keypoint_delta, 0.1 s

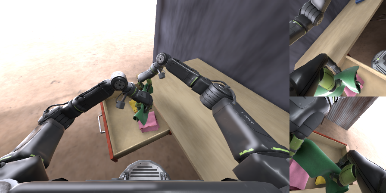R -4 450 461, 0 100 0, -100 0 0, 7, tips 24 24 124, 21 48 125, 3 45 124, -12 47 121, -28 87 110. L 2 449 288, 1 100 0, -100 1 1, 9, tips 8 -23 123, 21 -46 124, 8 -49 127, -12 -48 122, -28 -88 110. Base. Head 0 49. Camera 1358, 0 75 66, 100 0 0

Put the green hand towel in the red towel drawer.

R500499499493501500507501500t495533488i497481490m502493496r500501500l500501500 L500499499509501500491501500t510465488i498517491m496511494r501506497l500499500 B501498563
